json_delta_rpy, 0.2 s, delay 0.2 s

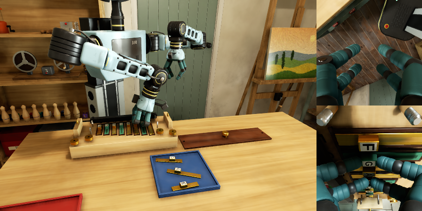R 366 -201 54, -24 -28 -93, 77 -64 0, 17, tips 19 -17 107, 19 16 108, -19 8 109, -19 -8 109. L 330 111 191, 0 0 -100, -96 -27 0, 26, tips 19 21 131, 19 -21 131, -19 -21 131, -19 20 131. Base. Camera 863 -678 442, -58 71 -40, 77 63 1

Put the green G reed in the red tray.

{"right": {"grip": 0.00, "thumb": {"thumb_x": 0.0, "thumb_y": 13.8, "thumb_z": -12.4}, "index": {"index_x": 0.0, "index_y": -19.7, "index_z": -20.4}, "middle": {"middle_x": 0.0, "middle_y": -16.4, "middle_z": -21.9}, "ring": {"ring_x": 0.0, "ring_y": 15.9, "ring_z": -21.5}}}
